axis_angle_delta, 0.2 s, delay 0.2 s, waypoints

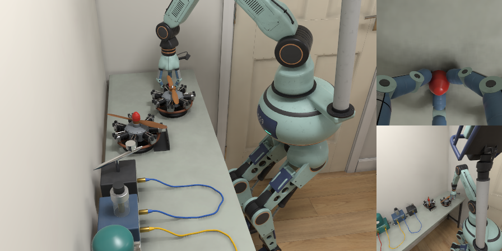R 332 -329 816, 0 0 -100, 35 94 0, 23, tips 0 -19 146, 16 9 146, -18 10 146. Base. Camera 762 1075 1618, -28 -77 -57, -94 35 0

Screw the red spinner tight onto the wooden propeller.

position: 0.0 0.0 3.0; rotation: 0.18 0.70 0.69 0.7; gripper: 0.8; thumb: 0.0 0.9 -0.3; index: -1.1 -0.6 -0.5; middle: 1.2 -0.7 -0.6
base: 0.0 0.0 0.0
